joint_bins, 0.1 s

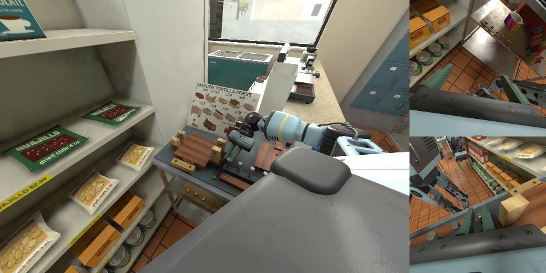R joints 55 69 -56 82 -44 86 -105, 387 -358 943, -20 84 -50, 97 23 0, 16. L joints 13 74 -76 130 -45 -23 -88, 188 209 778, 47 -57 -67, -63 -75 20, 110. Torso joints 488. Base. Head -34 41. Camera 122 -47 1419, 62 -42 -66, -56 -83 0

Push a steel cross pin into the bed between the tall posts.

128 129 128 129 128 128 129 0 128 128 128 128 128 128 128 255 128 128 128 128 128 128
